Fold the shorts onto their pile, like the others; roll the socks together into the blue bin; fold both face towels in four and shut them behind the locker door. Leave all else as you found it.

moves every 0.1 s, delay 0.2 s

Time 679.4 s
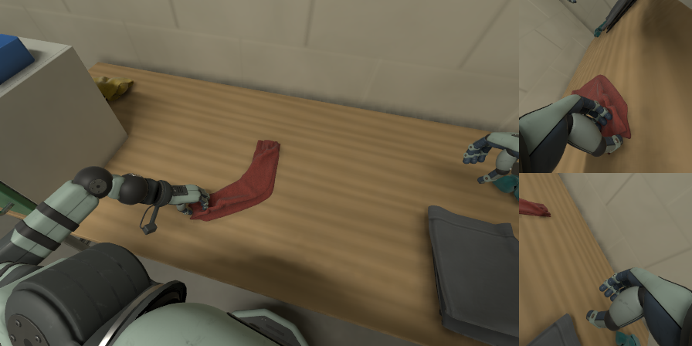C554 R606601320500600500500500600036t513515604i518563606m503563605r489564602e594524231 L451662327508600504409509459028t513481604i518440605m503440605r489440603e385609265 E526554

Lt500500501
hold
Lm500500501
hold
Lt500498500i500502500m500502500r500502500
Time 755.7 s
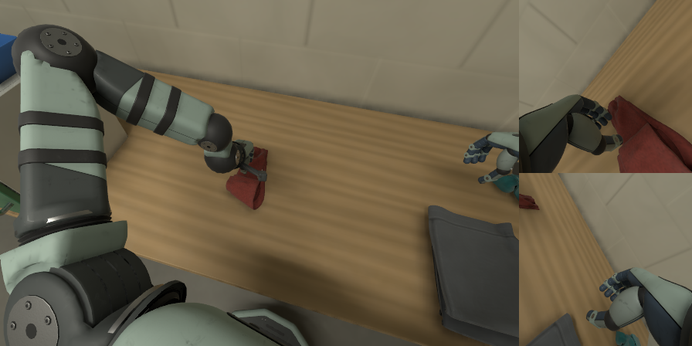C555 R606601319500600500500500600036t513515604i518563606m503563605r489564602e594524230 L486641351502600508476508403028t512481605i517441605m503440605r490440602e431547321 E526554

hold
hold
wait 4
L499503494501502500500
L497506488502505499500
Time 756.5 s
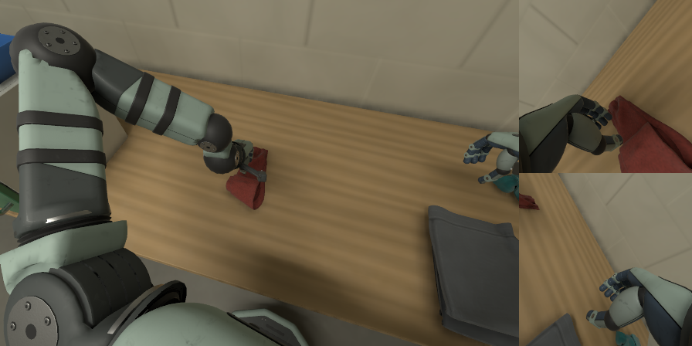C555 R605601319500600500500500600036t513515604i518563606m503563605r489564602e594524230 L486641351502600508476508403028t512481605i517441605m503440605r490440602e431546320 E526554

L495510482502508499500t500501500
L493513477503511499500
L493515476503513498500i500499500m500499500
L494515478503513498500
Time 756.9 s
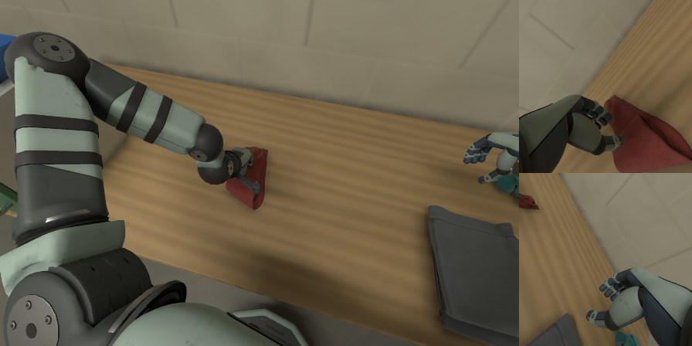C555 R605601319500600500500500600036t513515604i518563606m503563605r489564602e594524230 L485644345504599511467511406028t512481605i517441605m503440605r490440602e427549320 E526554

L496514485503512499500r500499500
L497513492503510499500
L499512497502506499500
L500512499e496514500
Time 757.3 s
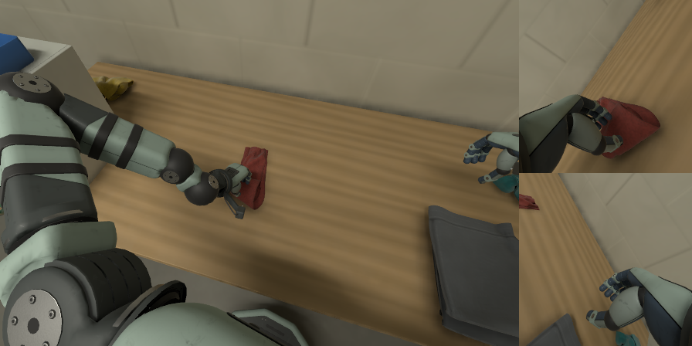C555 R606601320500600500500500600036t513515604i518563606m503563605r489564602e594524230 L484651338508599514451516414029t512481605i517440605m503440605r490439602e412560317 E526554

L501512499e502512503
L500511499
L500510499
L500510499
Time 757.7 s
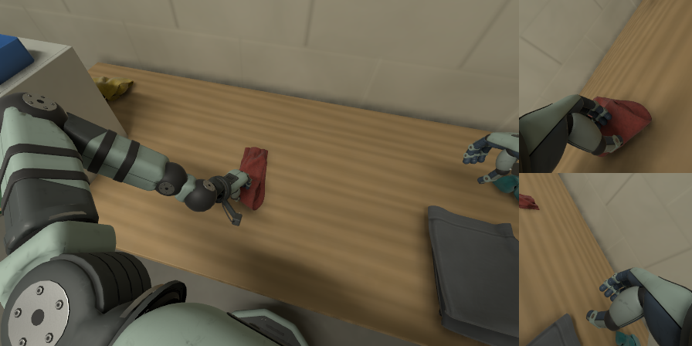C555 R606601320500600500500500600036t513515604i518563606m503563605r489564602e594524231 L483657337509599515448517416029t512481605i517440605m503439605r490439602e408569316 E526554

L500509499
L500507499
L499506499
L499505499
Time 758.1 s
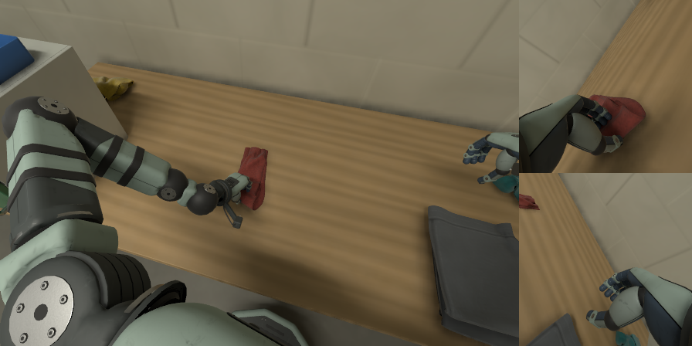C555 R606601320500600500500500600036t513515604i518563606m503563605r489564602e594524231 L483660338509598515448518416029t512481605i517440605m503440605r490439602e410571317 E526554

hold
L499504498
Lm500499501
Li501499500
Lt500498500i500501501m500500501r500501500
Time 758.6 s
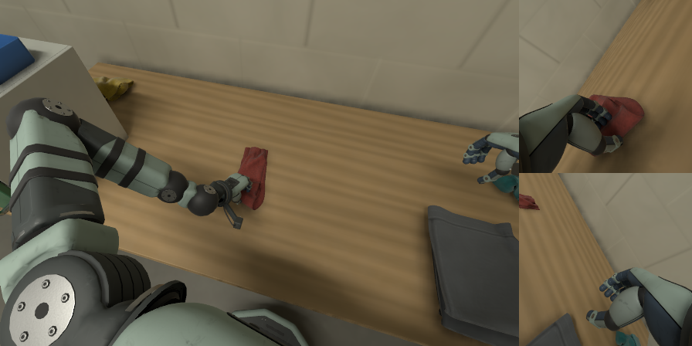C554 R606601320500600500500500600036t513515604i518563606m503563605r489564602e594524231 L484661338510598516449518416029t512481605i517440605m503440605r490439602e410572318 E526554

Lt501495499i500502500r500504500
Lt501487497i500506499m500503500r500506500
Lt502480494i500511497m500505499r500506500
Lt502481494i500511497m500506499
L498504498t503478490i499514495m500508498r500503500
Lt502481490i499513495m500508498r500503500
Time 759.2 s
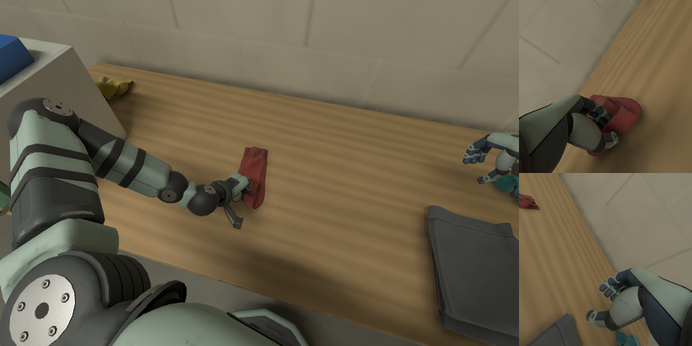C554 R606601320500600500500500600036t513515604i518563606m503563605r489564602e594524231 L484661338510598516449518416015t513471602i518444604m503442604r490444602e410572318 E526554

Lt502481490i499515495m500508498
Lt502483491r500503500
Lt503479489i500517494m501508498
Lt503478487i500519492m501509497r500503500
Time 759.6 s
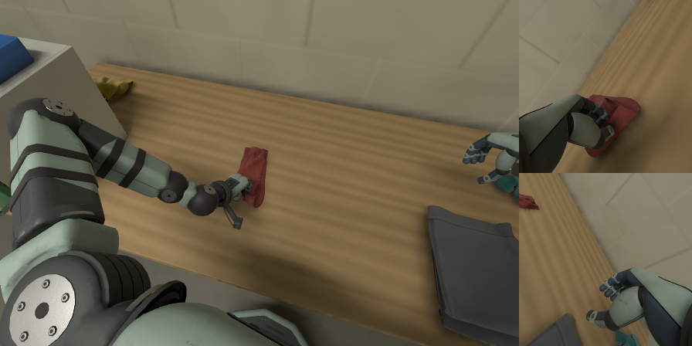C554 R606601320500600500500500600036t513515604i518563606m503563605r489564602e594524231 L484661338510598515448518416002t514462600i516448604m503447603r489447602e410572318 E526554

L498504498t504477486i500520492m501509497r500503500
Lt504477486m500510497r500503500
hold
Li504520492r500502500
Lt504476485i503521491m501509496r500502500
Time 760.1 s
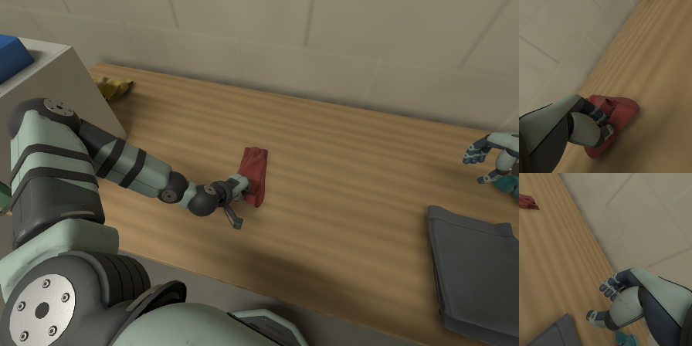C554 R606601320500600500500500600036t513515604i518563606m503563605r489564602e594524231 L484661338510598515448518416000t513461600i513448604m503449604r489450602e410572318 E526554

Lr500502500
Lm501510496r500502500
Lt502475484r500502500
Li494519491
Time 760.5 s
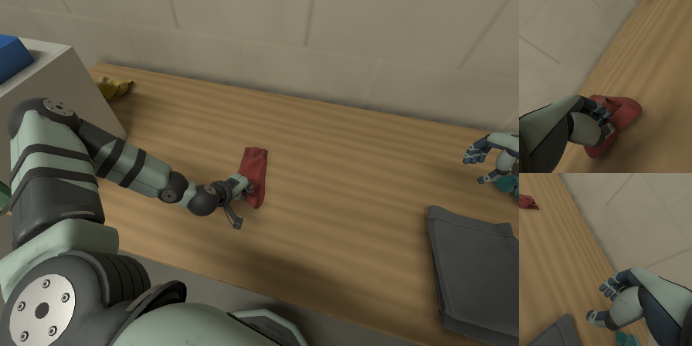C554 R606601320500600500500500600036t513515604i518563606m503563605r489564602e594524231 L484661338510598516448518416000t516461601i522449605m503449604r489451602e410572318 E526554

hold
Li495520491r500502500
hold
hold
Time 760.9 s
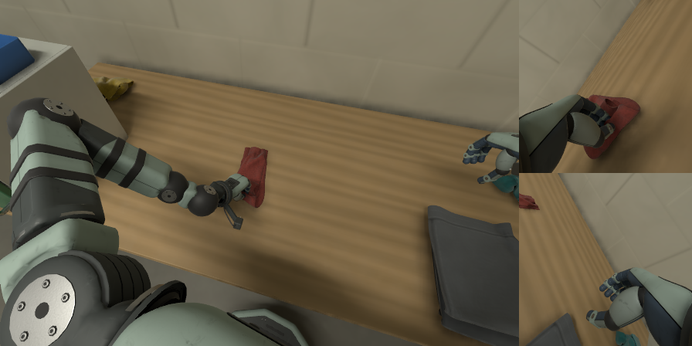C554 R606601320500600500500500600036t513515604i518563606m503563605r489564602e594524231 L484661338510598515448518416000t513461601i515448605m503450604r489452602e410572318 E526554

Li500522490
L499503499499500501500
L499500499498500502500
L499497500496500502500
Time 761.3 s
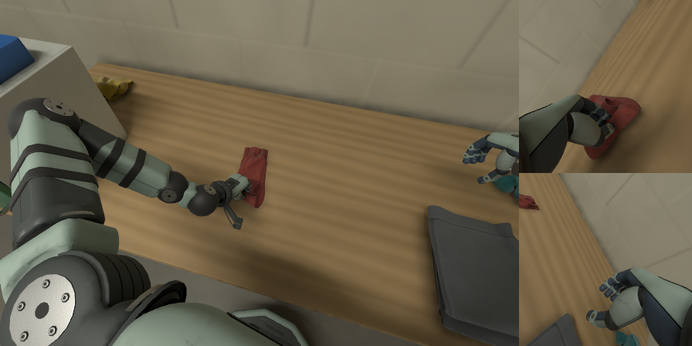C554 R606601320500600500500500600036t513515604i518563606m503563605r489564602e594524231 L484661338510598515448518416000t514461601i517449605m503450604r489452603e410572318 E526554

L500493501494500503500m501510496
L500490503494500504500
L501488504493500504500
L501487505492499505500t504474484r500501500
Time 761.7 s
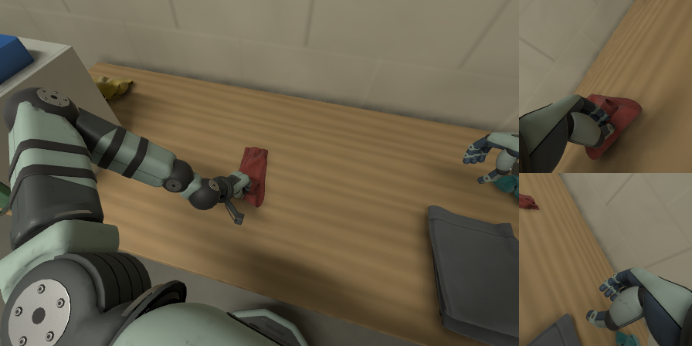C555 R606601320500600500500500600036t513515604i518563606m503563605r489564602e594524231 L484659338506599509447511416000t514461601i516449605m504450604r489453603e412567318 E526554

L501487506492498505500
L502488507491497505500
L502489508490495505500
L502489510490494506500
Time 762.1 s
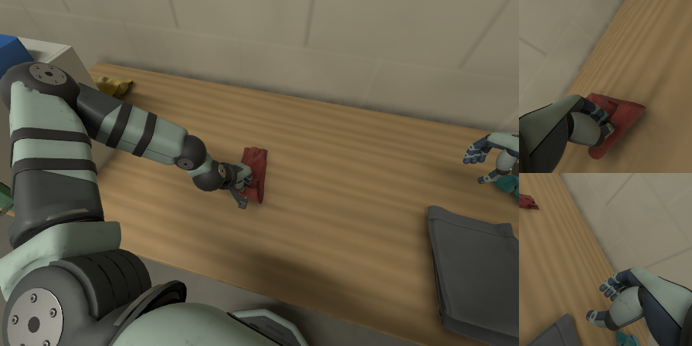C555 R606601320500600500500500600036t513515604i518563606m503563605r489564602e594524230 L484654340499600498449498414000t514461601i515448605m504450605r489454603e418558320 E526554

L503490512489494506500e520489504
L503491512489494506500
L503493512489493506500
L503495513490493505500
